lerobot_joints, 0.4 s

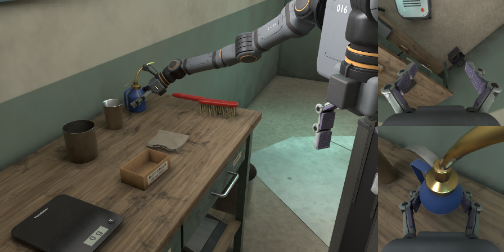R joints 18 51 34 102 -30 116, 537 -718 42, 78 -21 -59, -26 -97 0, 75. L joints -3 132 120 127 -67 24, 402 337 329, 0 0 -100, 0 100 0, 106. Torso joints 747. Camera 742 658 599, -28 -85 -44, -95 31 0
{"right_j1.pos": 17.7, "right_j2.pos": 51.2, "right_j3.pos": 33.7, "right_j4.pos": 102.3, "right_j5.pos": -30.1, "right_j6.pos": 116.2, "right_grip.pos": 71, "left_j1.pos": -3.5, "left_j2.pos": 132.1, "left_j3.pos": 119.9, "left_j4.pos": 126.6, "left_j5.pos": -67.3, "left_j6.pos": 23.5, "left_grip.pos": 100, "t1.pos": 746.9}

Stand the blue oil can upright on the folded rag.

{"right_j1.pos": 8.8, "right_j2.pos": 56.0, "right_j3.pos": 46.3, "right_j4.pos": 97.7, "right_j5.pos": -27.6, "right_j6.pos": 128.2, "right_grip.pos": 62, "left_j1.pos": -3.2, "left_j2.pos": 131.5, "left_j3.pos": 120.0, "left_j4.pos": 126.1, "left_j5.pos": -67.7, "left_j6.pos": 23.8, "left_grip.pos": 100, "t1.pos": 747.0}
